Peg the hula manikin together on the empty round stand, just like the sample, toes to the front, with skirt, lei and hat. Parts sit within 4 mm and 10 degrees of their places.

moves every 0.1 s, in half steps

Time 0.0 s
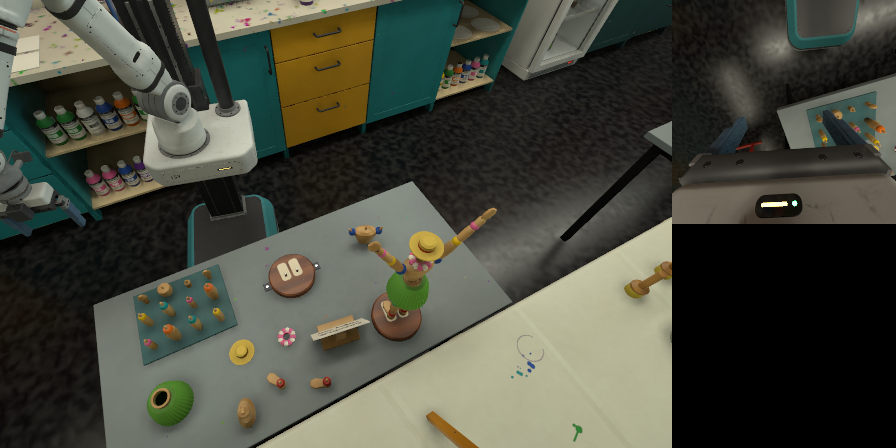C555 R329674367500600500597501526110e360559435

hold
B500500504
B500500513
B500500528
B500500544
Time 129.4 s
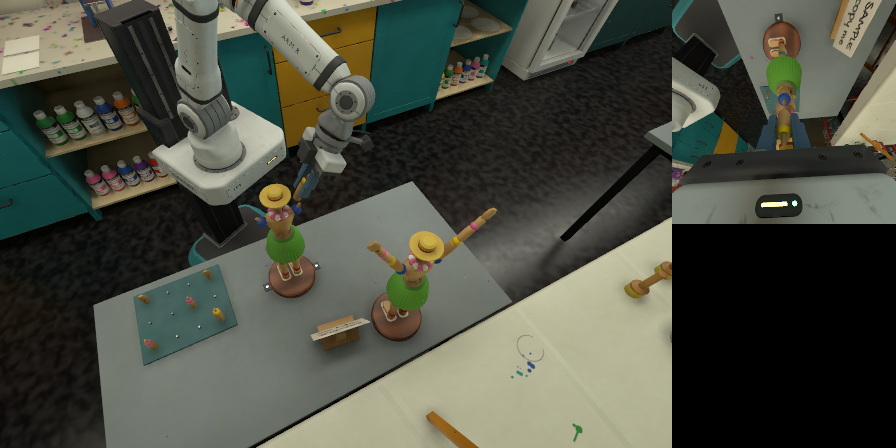C555 R481644374455586478543500410018e436558434

R506504501
R512514503
R512520503500498500500
R503516500
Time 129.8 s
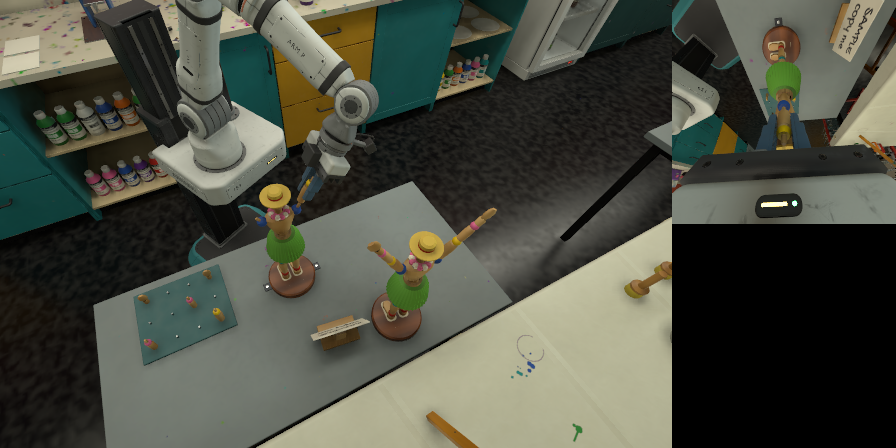C555 R483646374455586478544500410018e438559434

R496512498
R495512497
R495514497
R493512498
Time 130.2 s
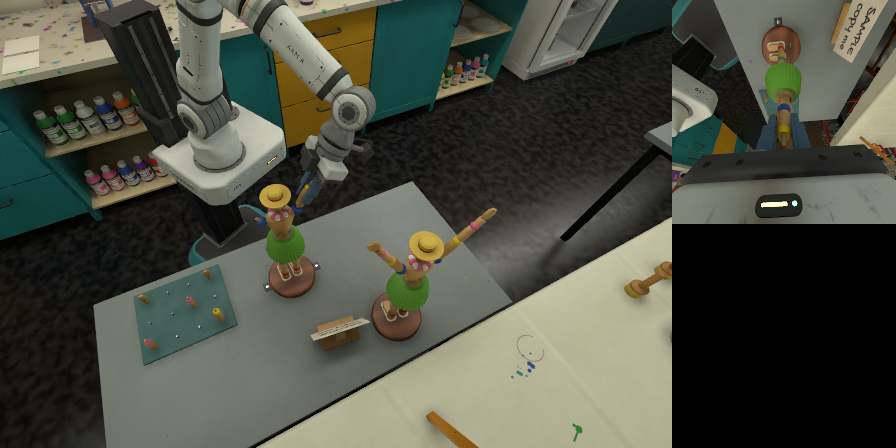C555 R482650374455586478544500410018e438559433

R493510498
R493508498
R496506498
hold
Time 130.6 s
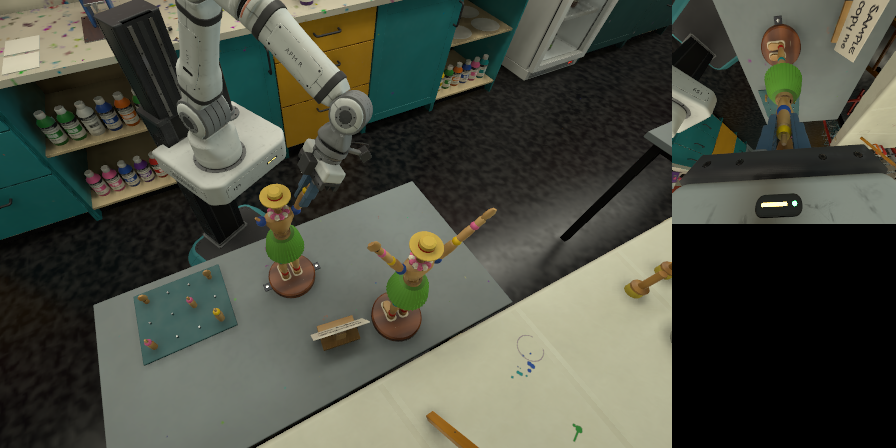C555 R481651373455586478544500410018e438559433

hold
hold
R500500500502500499523
hold
hold
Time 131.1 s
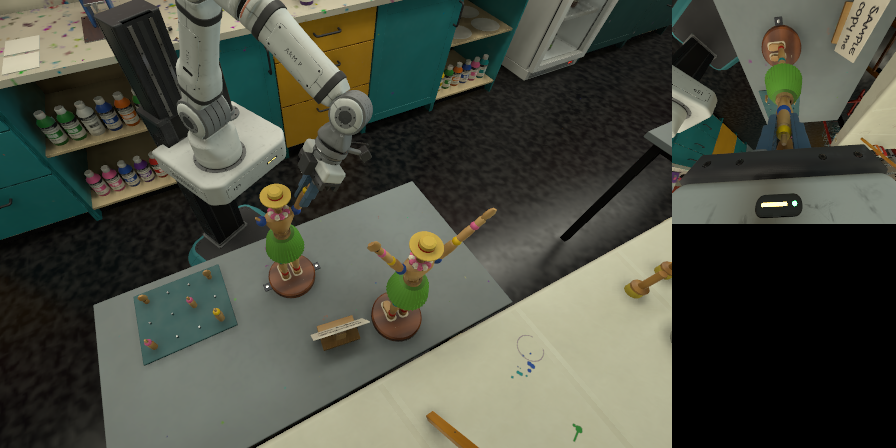C555 R481651373455587478544500410018e438559433

hold
hold
hold
hold
hold
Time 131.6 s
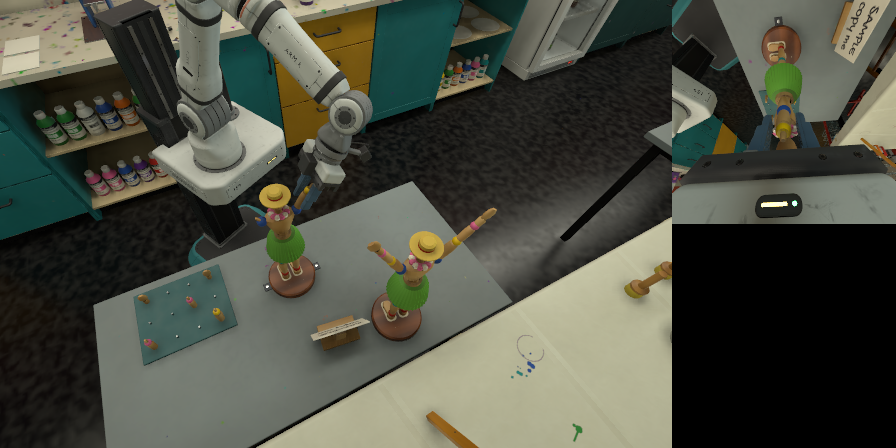C555 R481651373455587478544500410038e438559433

hold
hold
R507486505
R520462510
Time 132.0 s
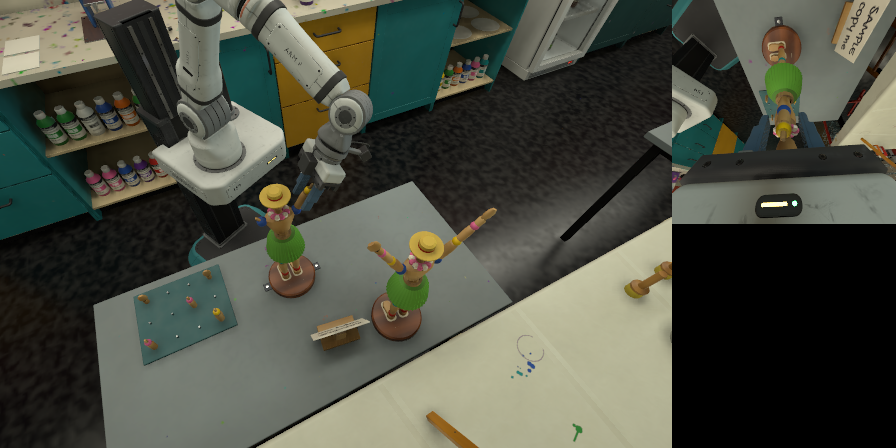C555 R481650373455587478544500410041e438559433

R531440514499500498500
R537430514500500497500
R533438494504500492500
R522460460507500487500
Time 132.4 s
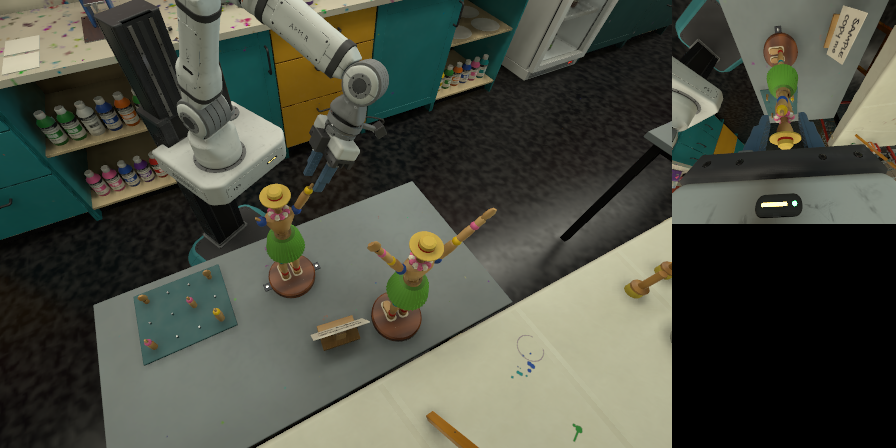C555 R488638376457588478544500410041e438559435

R506486427509500483500
R489510405510500480500
R475530400510500480500
R460546404509500483500
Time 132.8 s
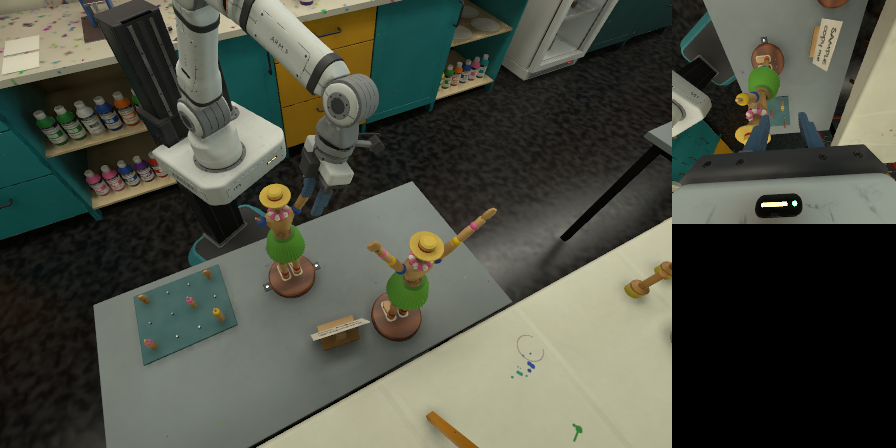C555 R487638357471595486544500410041e437561426

R451556414508500484500
R444564425506500482500
R436570438505500484500
R431576450505498486500
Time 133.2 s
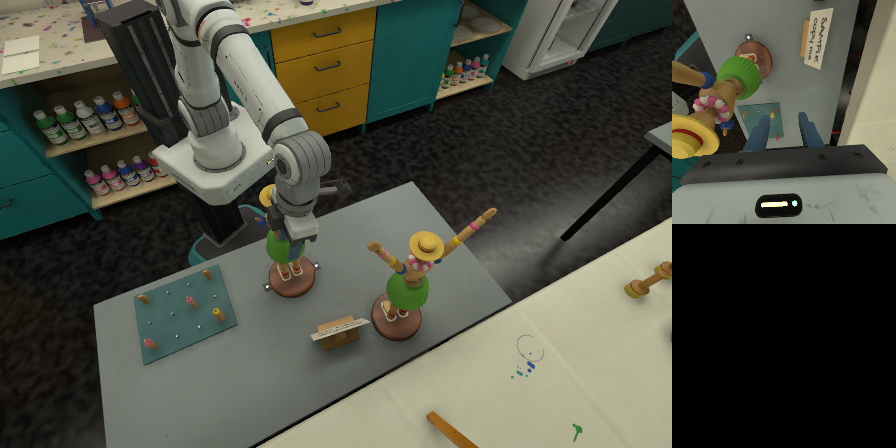C555 R475651340483598492544500410041e434563416

R428578463506498488500
R425580472506500488500
R424582481504500489500
R421582490504500492500
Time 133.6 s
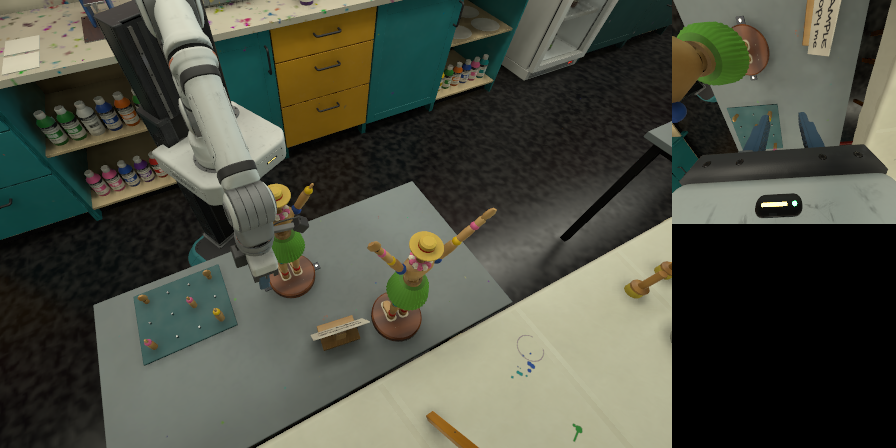C555 R459669333492600496545500411041e429565409

R421584496502500493500
R422584500502500493500
R422584505503500495500
R423586509502500496500
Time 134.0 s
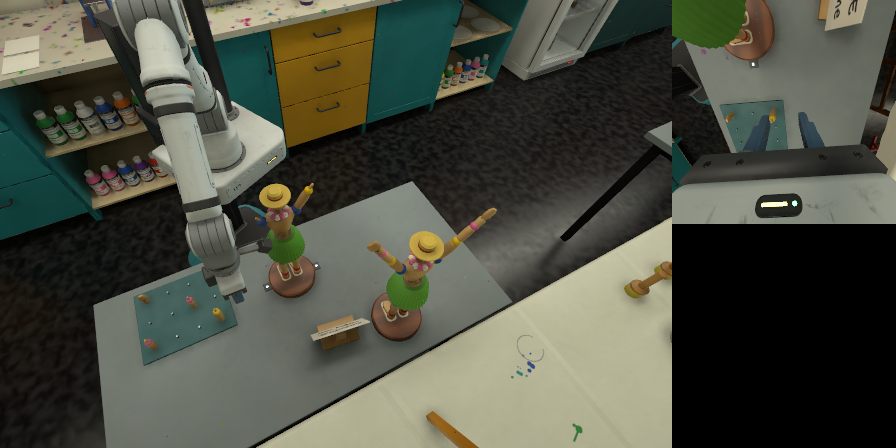C555 R442688333497600499545500411041e423568401

R425586508502500496500
R427586507
R432580505500500497500
R447566501
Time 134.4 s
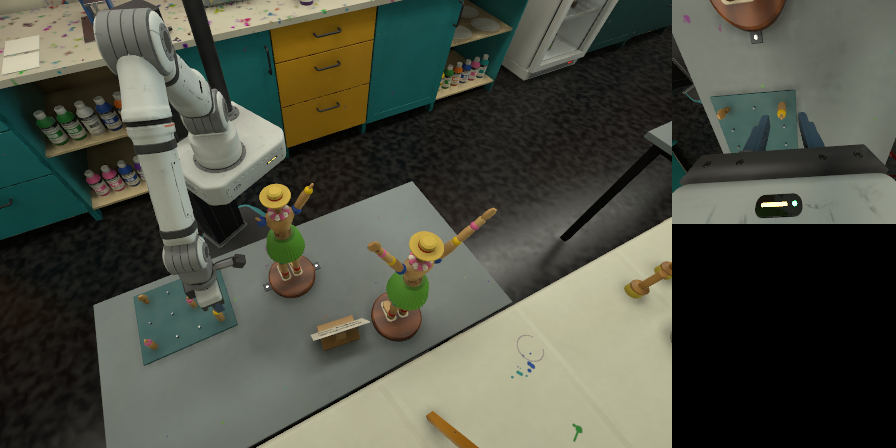C555 R426706334500600500545500411041e417575391

R466542499
R484518500500500500500
hold
hold
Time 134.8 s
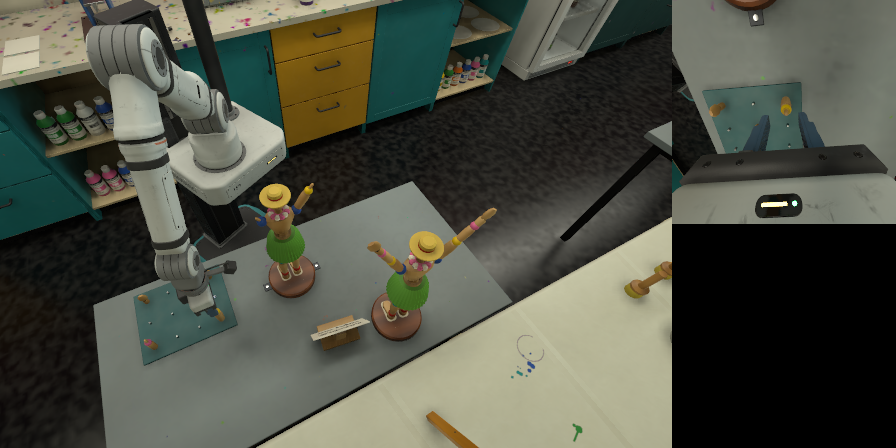C555 R421712334500600500545500411041e415578387

hold
R502526496
R505552493
R503562495
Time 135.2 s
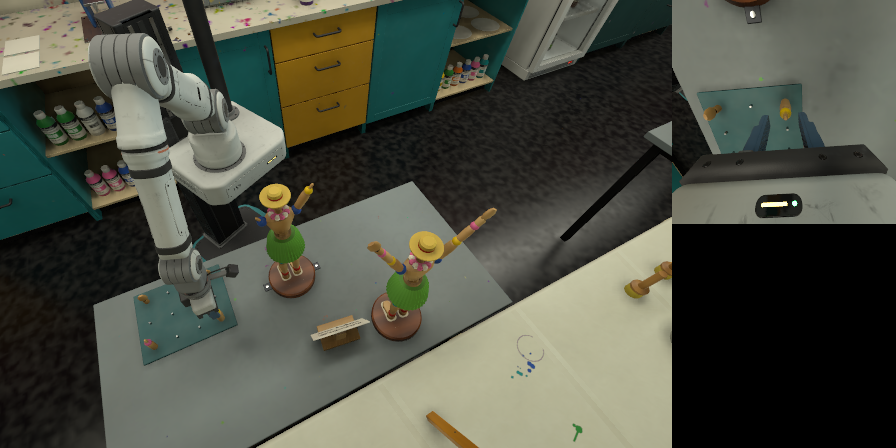C555 R421716333500600500545500411041e416581383

R502554499
R498546501
R500540500
R500522500
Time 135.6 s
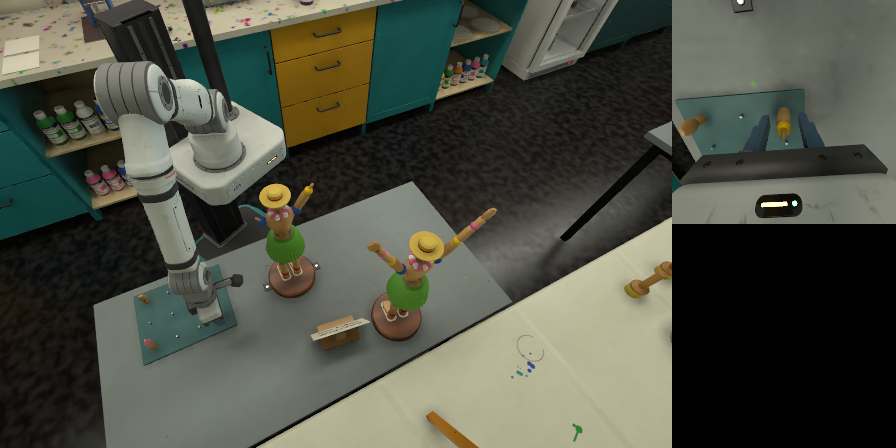C555 R422728333500600500545500411041e417588377

hold
R500498500
R500500500
R500500500500500500460
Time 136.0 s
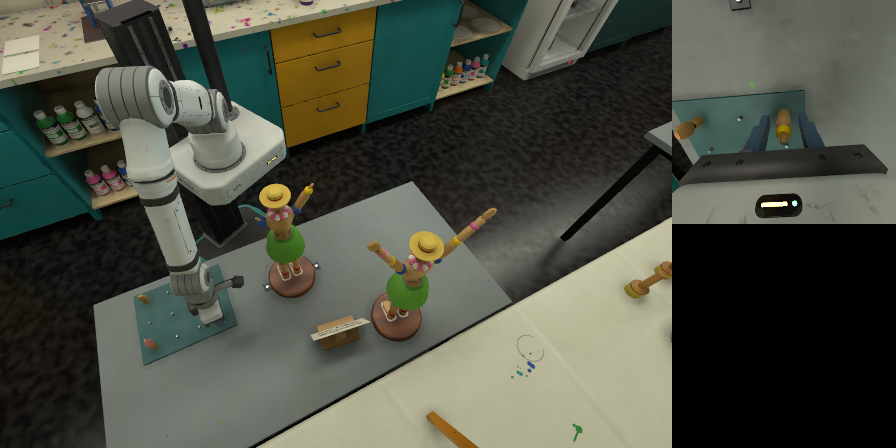C555 R422729333500600500545500411041e417589377

hold
hold
hold
hold
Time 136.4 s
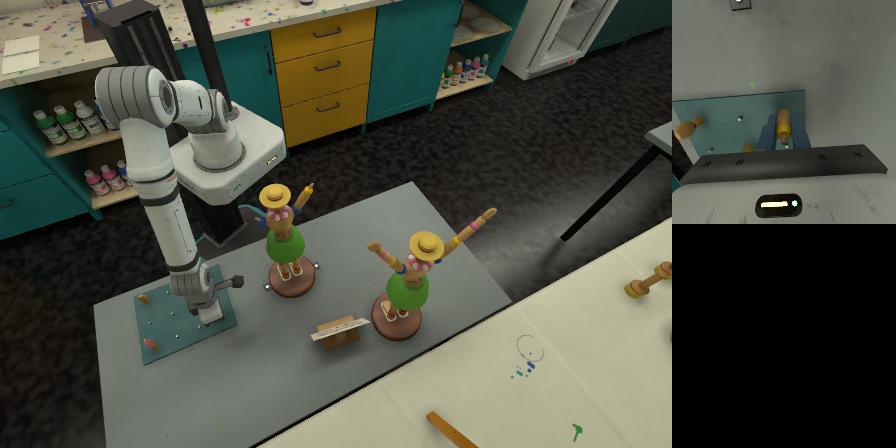C555 R422729333500600500545500411019e417589377

R500500500
R500496500
R501476502
R504452502
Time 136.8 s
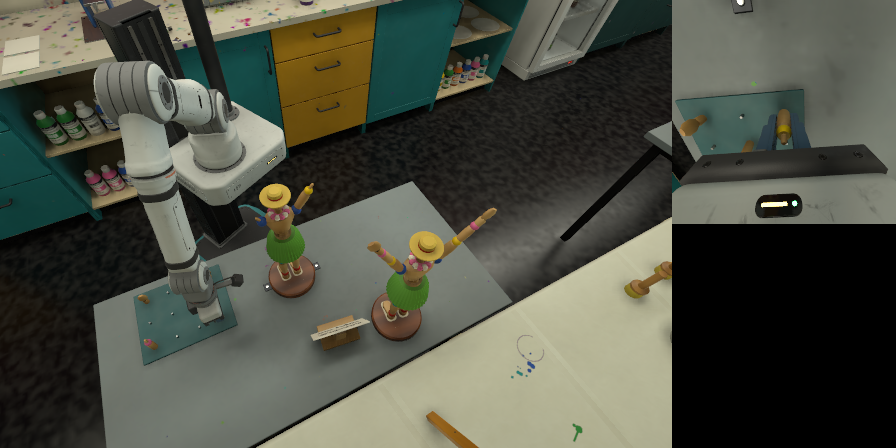C555 R422726333500600499545499411018e417587378

R513424510502500496500
R524402517504500492500
R534390524506500488500
R541390529507502487500
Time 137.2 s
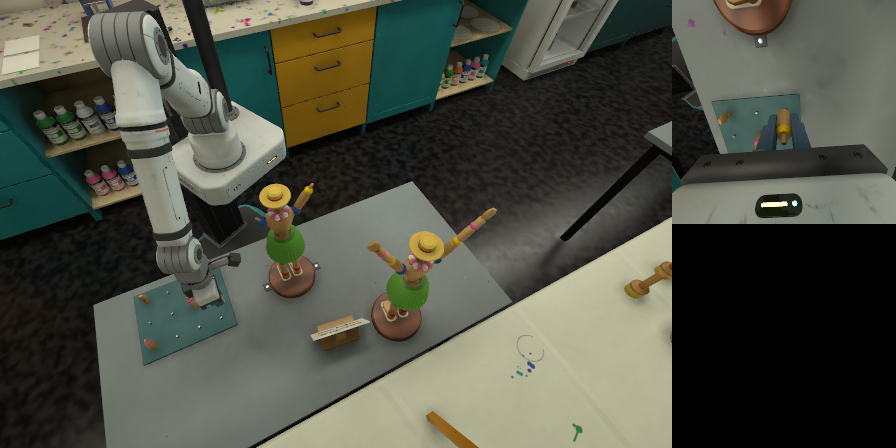C555 R428704337507600502545499411018e416575391

R540390532510502484500
R540388535512500483500
R540388535511500481500
R541388536511500479500
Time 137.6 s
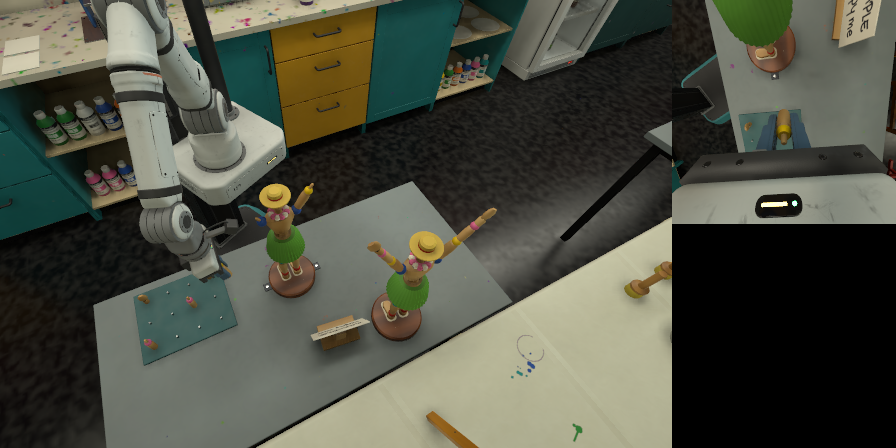C555 R437680345519598509544499410018e415564407

R540388538514502476500
R539388540513502475500
R542390544513500475500
R546396546515500473500
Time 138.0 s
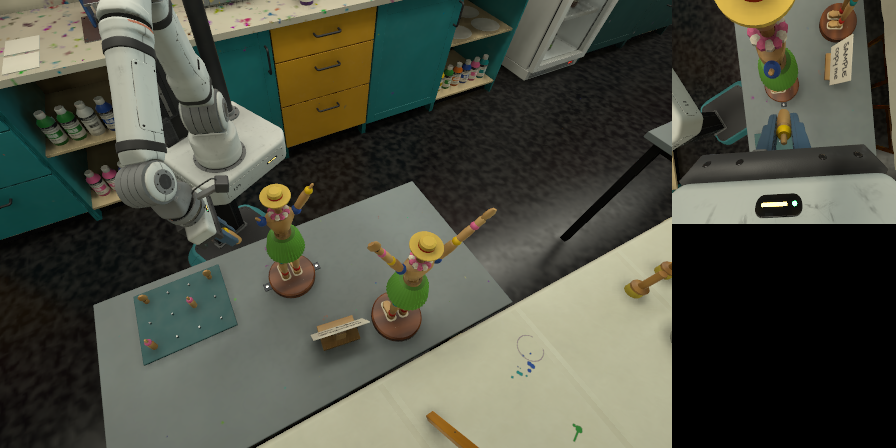C555 R445656354536592517544500410018e412557422

R546418540513500477500
R543442532510500484500
R528470519505500491500
R509490505
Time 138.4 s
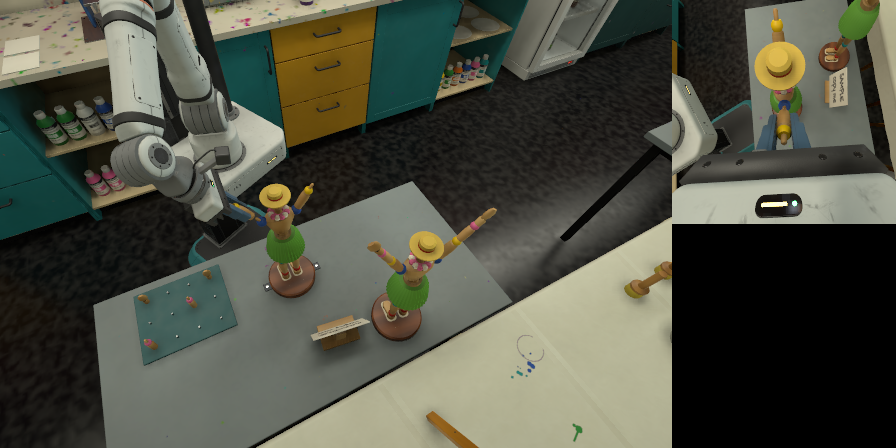C555 R453646360545587522544500410018e412555429

hold
hold
R506508501500498500500
R510516503
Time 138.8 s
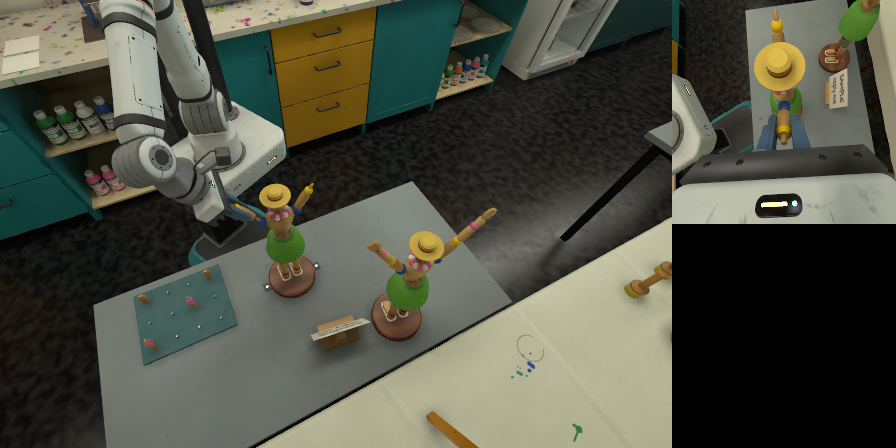C555 R453647360545586523544500410018e412555429

R511518504
R507514505
R505512503
R507512502
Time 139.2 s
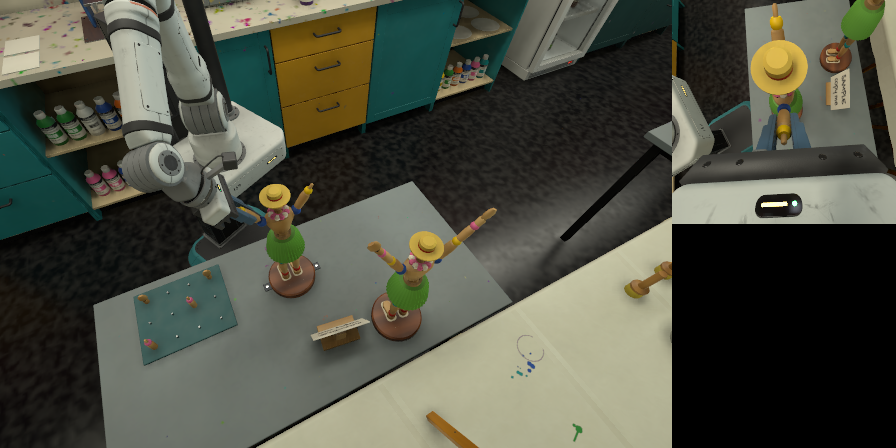C555 R455650361545586523544500410018e412556428

R507512502
R504508502
R501504502
hold
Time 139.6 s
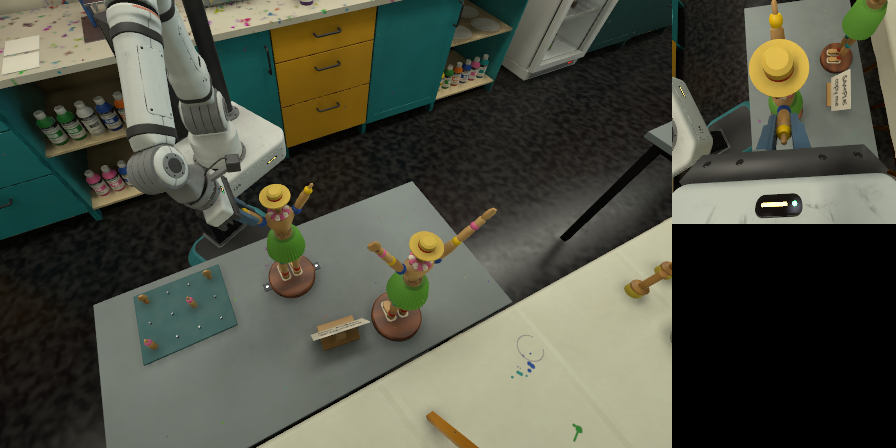C555 R456651361546586523544500410018e413556427

hold
R500502500498500501519
hold
hold
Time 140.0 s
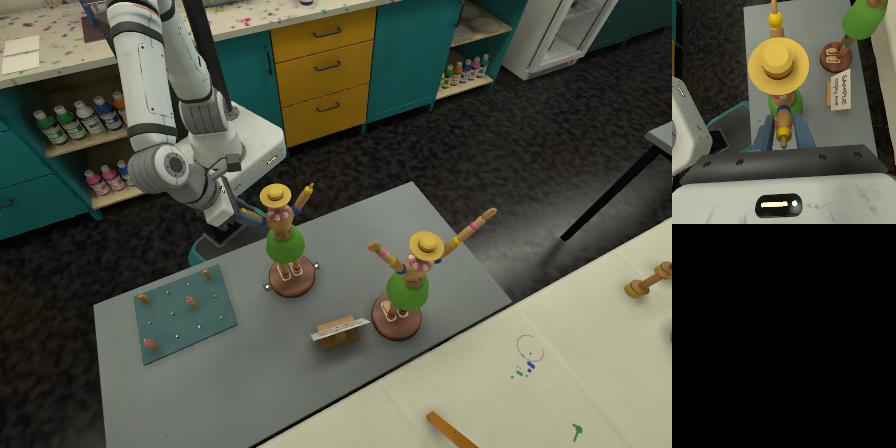C555 R456651361545586522544500410027e413556428

hold
hold
hold
R497494500
R487472493
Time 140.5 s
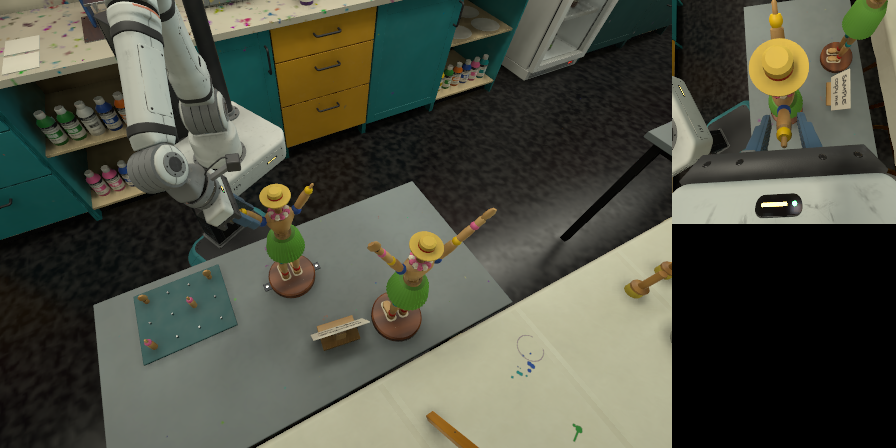C555 R455650361545586522544500410037e413556428

R475450487
R466442483
R464454480500498503500
R456494473496498508500
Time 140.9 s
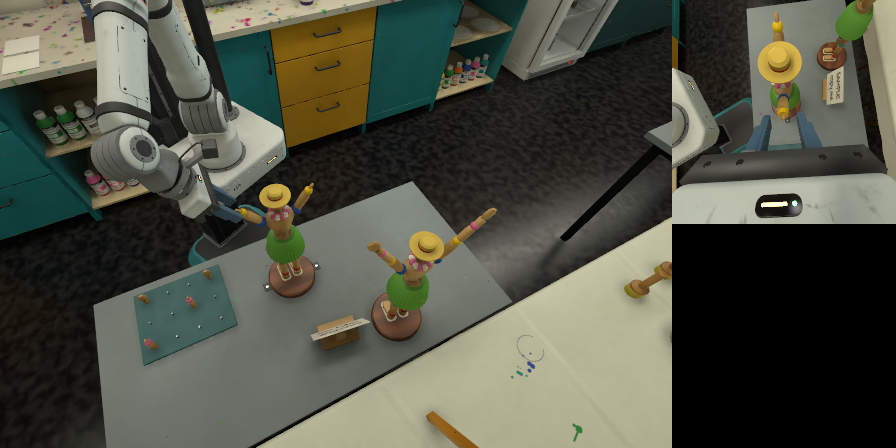C555 R448640357544587522545500411037e411555430

R447538465494500512500
R438568457494500515500
R432582452492500516500
R431586450491500517500
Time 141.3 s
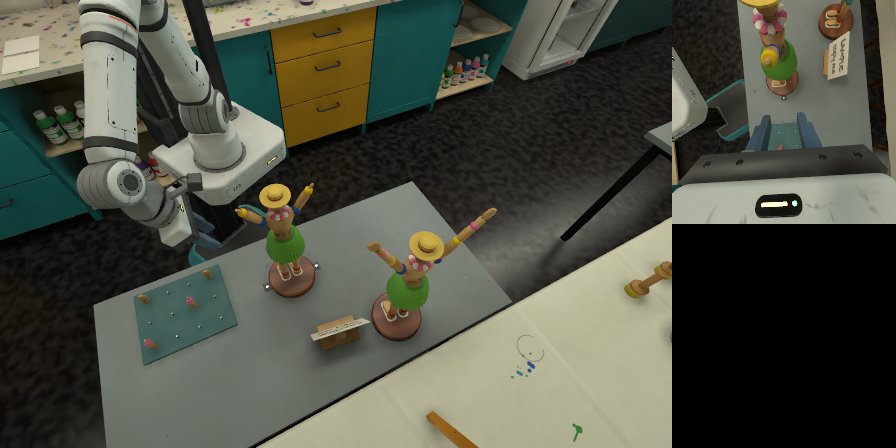C555 R436653349535592518545500411037e410557421

R429586451491500517500
R428586450491500517500
R427586448491500517500
R425584449489500519500
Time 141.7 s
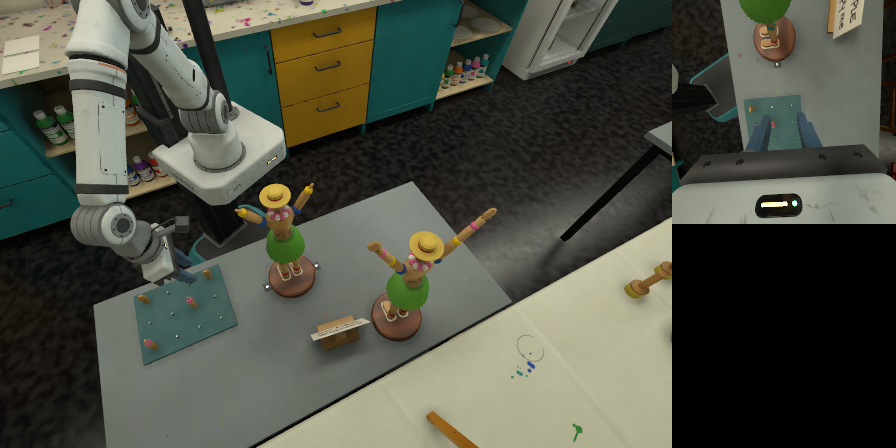C555 R420672338524596512545500411037e407563408

R426584451491500517500
R426584451491500517500
R425584449491500517500
R423582451491500515500
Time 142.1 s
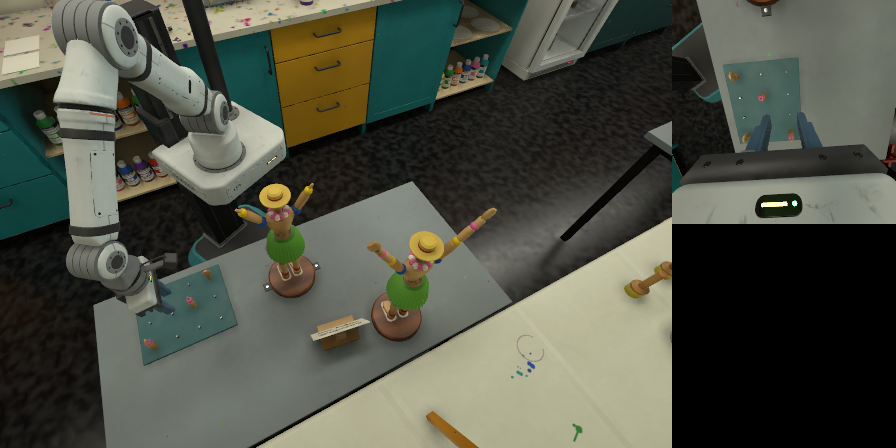C555 R402692326510599506545500411037e403572394

R425582452493500513500
R425582452493500513500
R429580454494500512500
R439568461495500509500
